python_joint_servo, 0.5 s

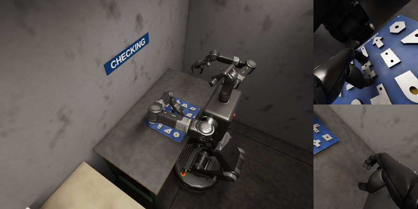R joints 95 106 -77 127 91 -67 13, 327 -420 1065, 0 0 -100, 98 17 0, 49, tips 15 15 124, 24 79 125, 6 78 126, -10 41 66, -21 39 60. L joints 92 10 -111 93 127 -78 -109, 295 -2 884, 0 -1 -100, 100 -1 0, 46, tips 15 -14 124, 24 -75 125, 6 -75 126, -10 -43 56, -22 -42 51. Torso joints 310. Base. Camera -47 797 2050, 37 -54 -76, -84 -54 -3
right.servo_j([1.654, 1.848, -1.349, 2.222, 1.585, -1.169, 0.228])
right.gripper.move(0.049)
right.move_thumb(0.015, 0.015, 0.124)
right.move_index(0.024, 0.079, 0.125)
right.move_middle(0.006, 0.078, 0.126)
right.move_ring(-0.010, 0.041, 0.066)
right.move_little(-0.021, 0.039, 0.060)
left.servo_j([1.611, 0.182, -1.933, 1.625, 2.222, -1.357, -1.903])
left.gripper.move(0.046)
left.move_thumb(0.015, -0.014, 0.124)
left.move_index(0.024, -0.075, 0.125)
left.move_middle(0.006, -0.075, 0.126)
left.move_ring(-0.010, -0.043, 0.056)
left.move_little(-0.022, -0.042, 0.051)
torso.move(0.310)
base.move(0.000, 0.000, 0.000)

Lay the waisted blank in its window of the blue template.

right.servo_j([1.656, 1.848, -1.346, 2.221, 1.587, -1.172, 0.227])
right.move_middle(0.006, 0.078, 0.125)
right.move_little(-0.021, 0.039, 0.059)
left.servo_j([1.632, 0.197, -1.935, 1.644, 2.242, -1.345, -1.905])
left.gripper.move(0.031)
left.move_thumb(0.016, -0.037, 0.120)
left.move_index(0.022, -0.065, 0.123)
left.move_middle(0.006, -0.063, 0.122)
left.move_ring(-0.010, -0.044, 0.056)
left.move_little(-0.021, -0.041, 0.051)
torso.move(0.309)
